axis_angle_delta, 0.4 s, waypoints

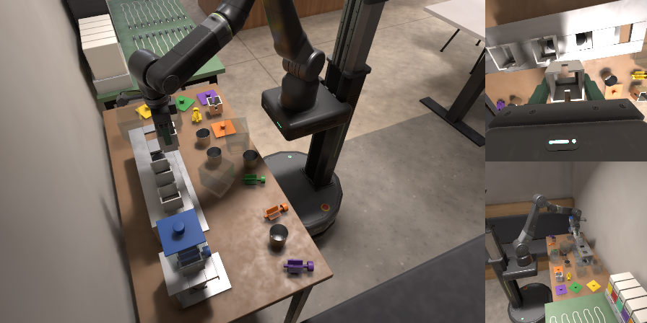R 617 150 273, 0 0 -100, -8 -100 0, 58. Base. Camera 652 853 912, -24 -61 -76, -92 39 -1

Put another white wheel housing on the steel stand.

position: 4.6 -5.7 -4.5; rotation: -0.07 0.01 1.00 3.8; gripper: 4.7
base: 0.0 0.0 0.0
